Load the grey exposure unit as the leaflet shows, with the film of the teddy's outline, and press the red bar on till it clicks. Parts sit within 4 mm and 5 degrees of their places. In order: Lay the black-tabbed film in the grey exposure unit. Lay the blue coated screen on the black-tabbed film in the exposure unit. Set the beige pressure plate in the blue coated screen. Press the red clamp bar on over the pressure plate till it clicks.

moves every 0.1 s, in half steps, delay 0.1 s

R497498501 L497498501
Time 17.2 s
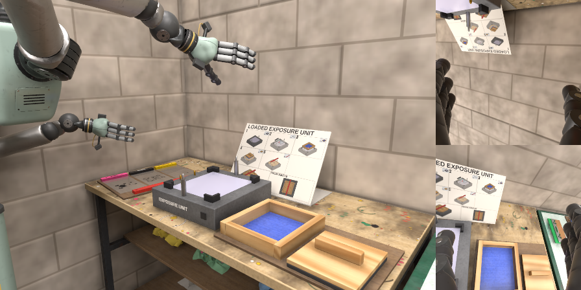C512 R511495482576547544563460433126t500425645i523574647m500574647r477574647e417453386 L406551570593521530470497595126t500576645i523426647m500426647r477426647e275565513

B500497498
B501491493
B503481487
B504471481
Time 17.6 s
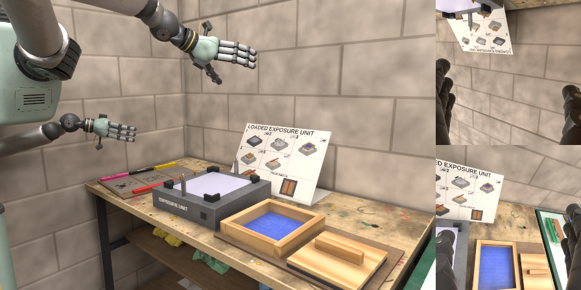C512 R512494479577547543562460433126t500425645i523574647m500574647r477574647e418453385 L409551568593521529471497596126t500576645i523426647m500426647r477426647e277565513

B504463475
B504456469
B505449464
B505444461
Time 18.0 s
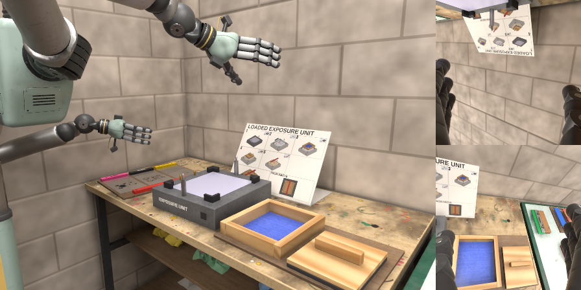C512 R526495455580547537557460428126t500425645i523574647m500574647r477574647e423453371 L431551553595521521479497598126t500576645i523426647m500426647r477426647e292565509

B506442459
B506439457
B506439458
B505439458
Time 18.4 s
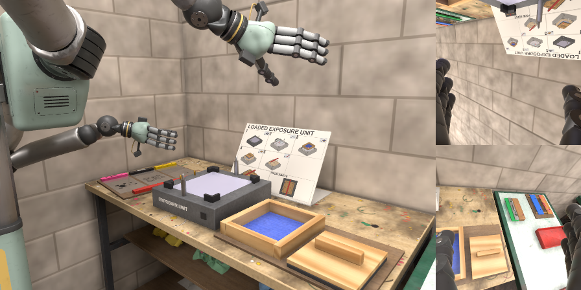C512 R543495417584547526547461421126t500425645i523574647m500574647r477574647e430453347 L461551525597521509491497600126t500576645i523426647m500426647r477426647e317565500

B505443460
B505446462
B505452466
B505459471
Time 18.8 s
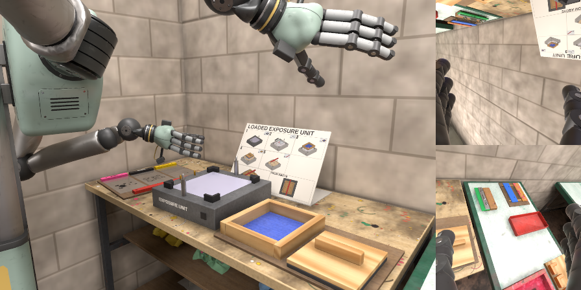C512 R554495379586547516537461416126t500425645i523574647m500574647r477574647e433453322 L485551496598521498503497600126t500576645i523426647m500426647r477426647e340565488

B504467477
B503476483
B502484489
hold
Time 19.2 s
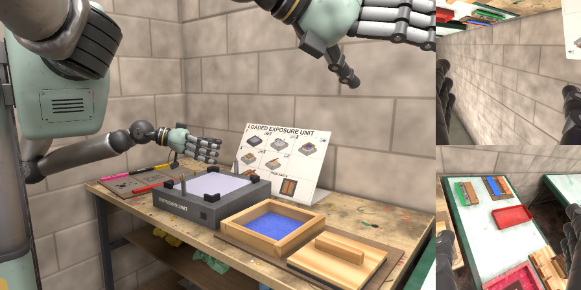C512 R559495358587547511532461414126t500425645i523574647m500574647r477574647e434453308 L497551480597521491510497599126t500576645i523426647m500426647r477426647e353565480

hold
hold
Li500498499r500498499 B500499500
Li500491496r500491496
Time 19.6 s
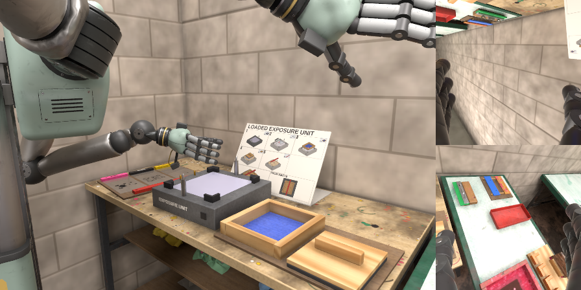C512 R558494358587547510532460414126t500425645i523574647m500574647r477574647e434452306 L497551480597521491510497599126t500576645i523426647m500426647r477426647e354565479

Li500483491r500483491
Li500481489r500481489
Li500480487r500480487
Li500486490r500486490
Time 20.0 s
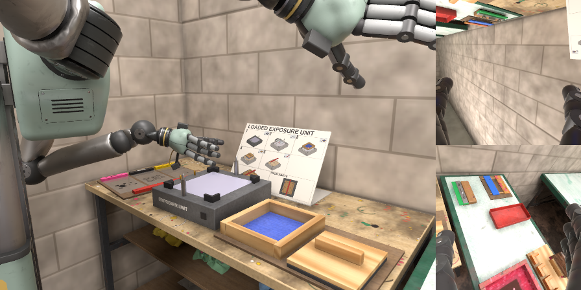C512 R559495356587547510532461414126t500425645i523574647m500574647r477574647e435453306 L498551478597521491510497599126t500576645i523409638m500426647r477409638e355565479

Li500491493r500491493
hold
hold
R502508520507502504500t500503500i500497500m500497500r500497500 L494500525497498505500t500496500m500504500
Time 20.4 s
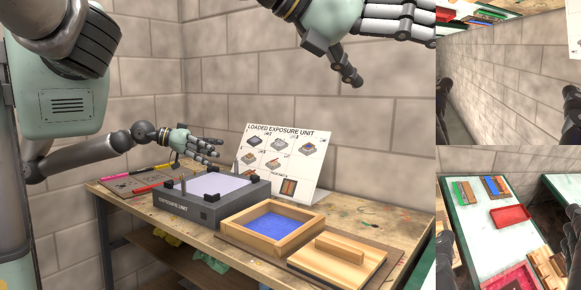C512 R559495357587547510532461414126t500425645i523574647m500574647r477574647e435453306 L498551479597521491510497599126t500576645i523399631m500426647r477399631e355565479

R506520542515506510500t500507500i500493500m500493500r500493500 L487500554494498510500t500493500m500507500
R510532563521508516500t500510500i500490500m500490500r500490500 L483500579490498515500t500490500m500510500
R513540577525510521500t500511500i500490500m500490500r500490500 L478502598487498520500t500489500m500510500
R513546577527512522500t500509500i500490500m500490500r500490500 L477502604486498522500t500490500m500511500
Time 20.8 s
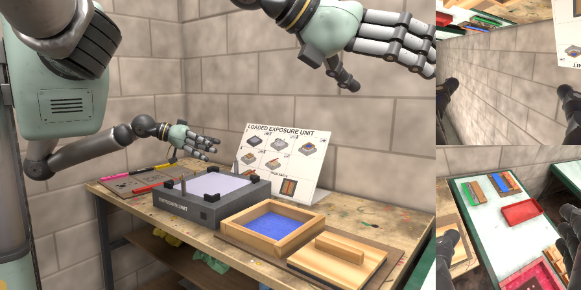C512 R560499364584552512531472409118t500431646i523567647m500567647r477567647e444452306 L495552488596527491509502600118t500569645i523399630m500433647r477399630e355566491

R509548575527512522500t500507500i500489500m500489500r500489500 L474502604488496523500t500492500m500511500
R504550571525514521500t500506499i500489499m500489499r500489499 L471502600488496523500t500494500m500511500
R499550568525514521500t500506499i500489499m500489499r500489499 L468504598486496522500t500495500m500511500
R495554568525514523500t500507499i500489500m500489500r500489500 L464506598488494523500t500494499m500511498e497432612
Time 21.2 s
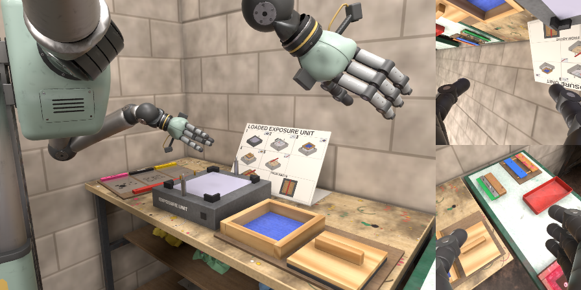C512 R563512383576563516523498403093t500441645i523552647m500552647r477552647e466456308 L490553513589544490504513599093t500559646i523399630m500448647r477399630e357558525

R491554566524516522500t500508499i500489500m500489500r500489500 L462508597487494525500t500493499m500511493e497434590
R488556563522518521500t500509499i500489500m500489500r500489500 L461510594487494525500t500492499m500511489e492434576
R485560564523518524500t500509500i500488500m500488500r500488500 L460512596488492523500t500491500m500511487e489434566
R482562562523518524500t500510500i500488500m500488500r500488500e579620555 L457512594489492524500t500491497m500510490e489440555
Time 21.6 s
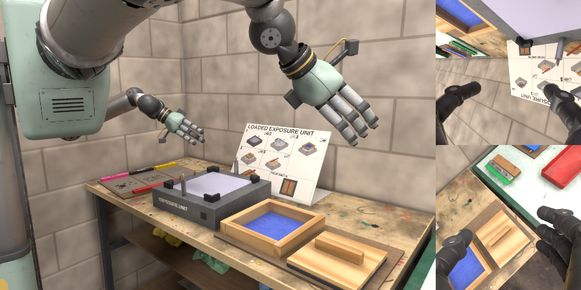C512 R561523396567571520512516402075t500448645i523541646m500541646r477541646e486474313 L482556532582557490498521598074t500552645i523399630m500461641r477399630e355544545

R477564561520518525500t500510500i500489500m500489500r500489500e562584551 L452514593489492524500t500491494m500510494
R474562559518518523500t500510500i500495500m500495500r500495500e548546547 L452514590490492522500t500491490m500504497
R468566561518520523500t500510500i500496500m500496500r500496500e543532544 L448516588492490523500t500491488m500503499
R466566557518520523500t500511500e535520539 L448516585492490523500t500490489m500502500e488426542
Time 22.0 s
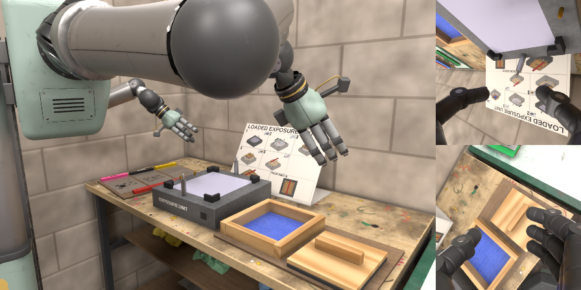C512 R556539411555580524491534406052t500460645i523529646m500529646r477529646e500492324 L472560555570571489486528595050t500540638i523399630m500472631r477399630e352532555

R463570555517520525500t500502500e531516537 L448518585491490525500t500490492m500502500e486422541
R459572552515520524500t500512498i500492499m500492499r500492499e528512534 L445520583492490523500t500494498m500501500e490422534
R456574550515520524500t500502500i500499500m500499500r500499500e526512533 L442522579492490523500t500500503i500501500m500509497r500501500e493428529
R453574548514522526500t500504500e523522534 L438522579494488525500t500505503i500499499m500501500r500499499e498436525
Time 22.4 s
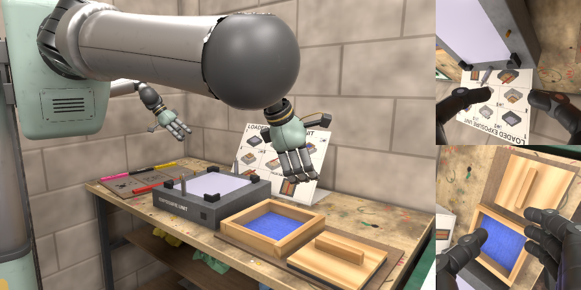C512 R548555423544586526470542414039t500468644i523525646m500525646r477525646e507496332 L460565574557582489473530591038t500530629i523399630m500474631r477399630e349516563

R449576546514522526500t500502501 L436522578495488523500t500501499e502436523
R448576545513520525500 L438524574495488523500t500498498e504438519
R444576543513520525500i500501500m500501500r500501500 L434526574497488524500e515460517
R447578538511520524500 L431526570498488522500e517476514
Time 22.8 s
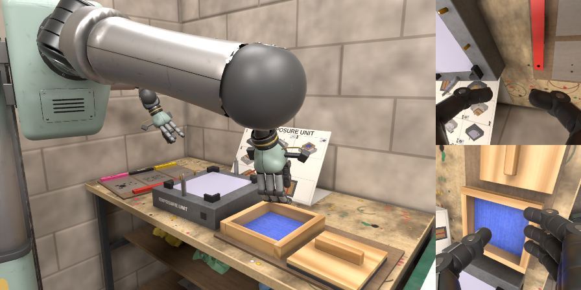C512 R537572434532590529449542425038t500471645i523526646m500526646r477526646e511503339 L446570591542590490460529587038t500531630i523400631m500475630r477400631e349502568

R451582533508518521500 L430526569498488522500t500496499m500502499e520486510
R464586522505512515500 L429526566498488522500i500497497m500499500r500497497e526494512
R478584512505508508500 L429530564498488522500e530500512
R489564502e485538502 L428530561498486522500t500499500e534502510
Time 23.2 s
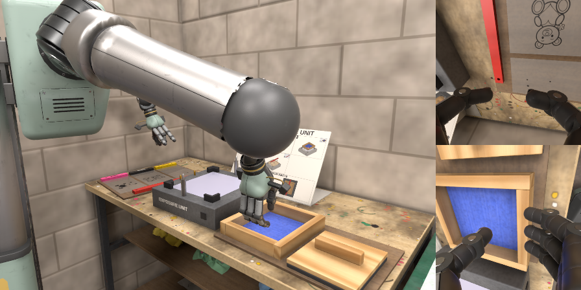C512 R528591441523593530435537434037t500472645i523527646m500527646r477527646e511513345 L431577607528596491448523582034t500528629i523399631m500476630r477399631e352497570

R497538498 L426530560499486523500e536502511
R499520497 L427536558500488522500e538504510
R499508497500500500500 L430542555500490519500e543508511
L439554547500492514500e546512513
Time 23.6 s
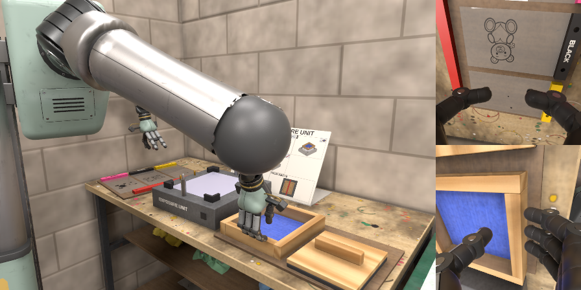C512 R528599441522592531434538435037t500472645i523527646m500527646r477527646e508518345 L417583619515598491439516577035t500527629i523399631m500474630r477400631e359497572

R499500497 L454560539502494511500
L472548525
L484530511
R499498497 L492514502502500501500
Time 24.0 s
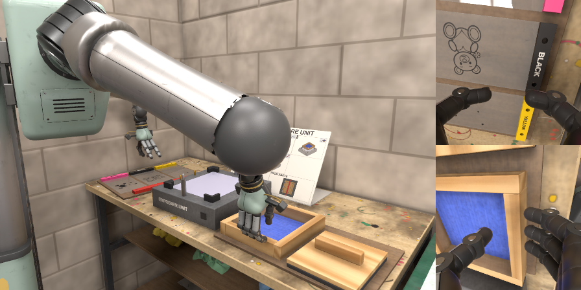C512 R528599441522593530434537435037t500472645i523527646m500527646r477527646e508518345 L407596629508599492434511574035t500527629i523400631m500474630r477400631e367501574

L496506500
L498502499
hold
hold
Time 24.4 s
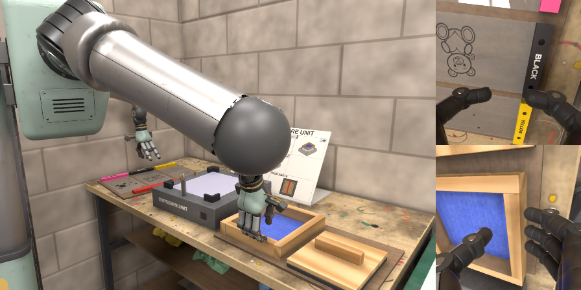C512 R527599441522593531434537435037t500472645i523527646m500527646r477527646e508518345 L406598629507599492434511575035t500527629i523400631m500474630r477400631e369502574

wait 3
R498498496 L499496494
L499494494
R499498494
L498496496
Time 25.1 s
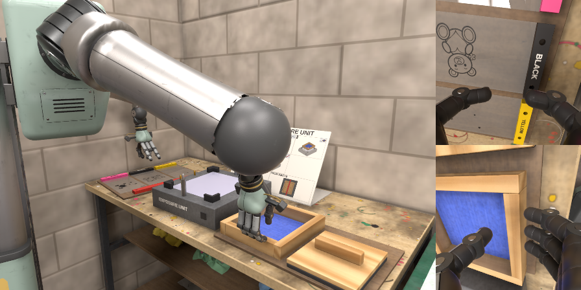C512 R527599441522593531434537435037t500472645i523527646m500527646r477527646e508518345 L406598629507599492434511575035t500527629i523400631m500474630r477400631e368502574

hold
hold
L483512504500502500500
L466528512
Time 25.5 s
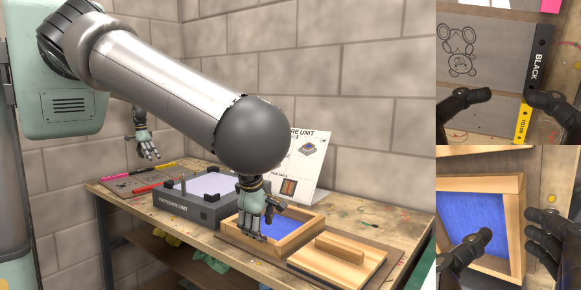C512 R527599441522593531434537435037t500472645i523527646m500527646r477527646e508518345 L406597629507599492434511575035t500527629i523400631m500474630r477400631e368501574

L461542516500504500500
L463548517
L475540510
L491524504502502501500
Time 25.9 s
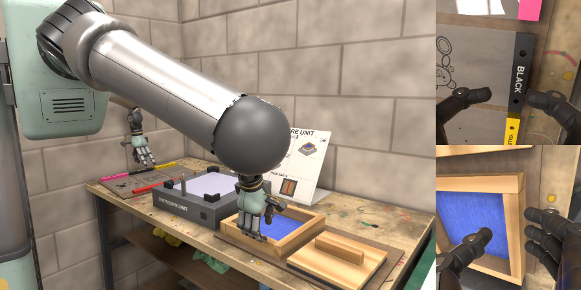C512 R527599441522593530434537435037t500472645i523527646m500527646r477527646e508518345 L398606632507599491436511576035t500527629i523400631m500474630r477400631e375506573

L496510500
L499504497e514502500
Le507498500
hold
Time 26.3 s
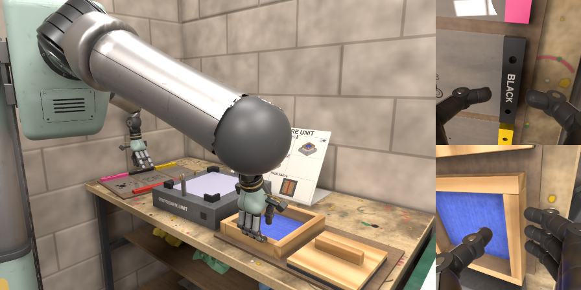C512 R527599441522593531434537435037t500472645i523527646m500527646r477527646e508518345 L397610634507599492436510577035t500527629i523400631m500474630r477400631e381508573

hold
hold
L499500497
L499502497
L504504498e527508498
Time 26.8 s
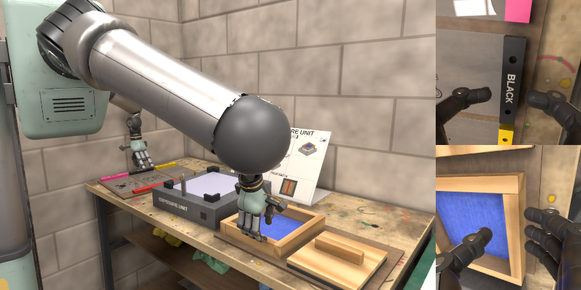C512 R527599441522593530434537435037t500472645i523527646m500527646r477527646e508518345 L397610634507599492436510577035t500527629i523400631m500474630r477400631e382508573

L504506498e533510497
L503506499e534510495
L503506499e527508496
L503506499e519508496
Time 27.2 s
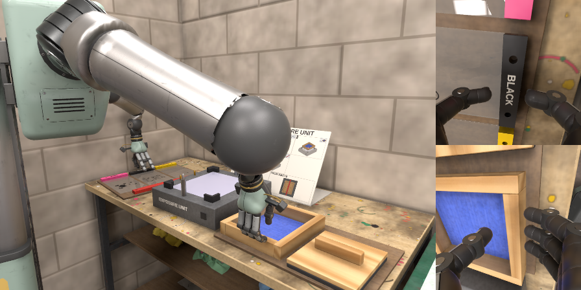C512 R527599441522593531434537435037t500472645i523527646m500527646r477527646e508518345 L398612634507599492436511577035t500527629i523400631m500474630r477400631e388510572

L499506497e514508497
L499506497
L500506496
L500506496
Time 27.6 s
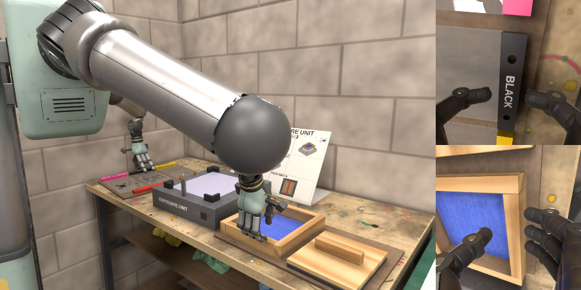C512 R527599441522593531434537435037t500472645i523527646m500527646r477527646e508518345 L398614635507599492436510576035t500527629i523400631m500474630r477400631e390512571

L499506497
L499506497
L498508496
L499508494
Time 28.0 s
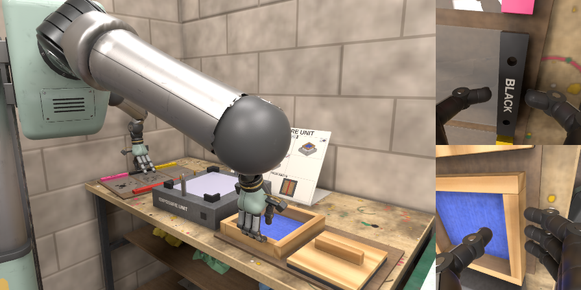C512 R527599441522593530434537435037t500472645i523527646m500527646r477527646e508518345 L398616635507599492436510576035t500527629i523400631m500474630r477400631e391513571

L498496496
L500496496
hold
hold
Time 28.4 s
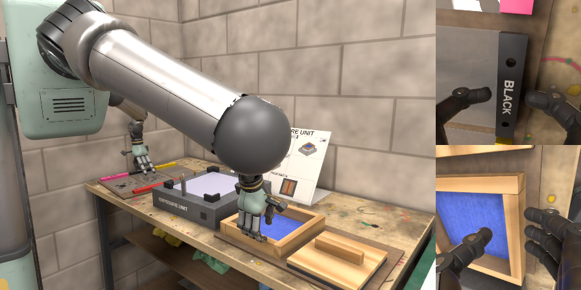C512 R527599440522593531434537435037t500472645i523527646m500527646r477527646e508518345 L398617635506599492436510576035t500527629i523400631m500474630r477400631e391513571

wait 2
Li500498498r500498498
Lt500497500m500504500
Lt500495500m500505500
hold
Lm500505500
Lt500498500m500505500
